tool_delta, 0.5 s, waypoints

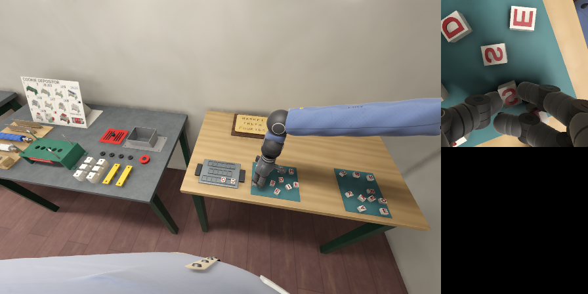R 194 774 434, 0 100 -1, -60 -1 -80, 2, tips 0 -24 176, 15 12 177, -15 -11 160. Base. Camera 800, 0 77 64, 100 0 0

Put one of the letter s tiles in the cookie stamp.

R492505470500500500498t500503500i500496498m500500500 B500500500
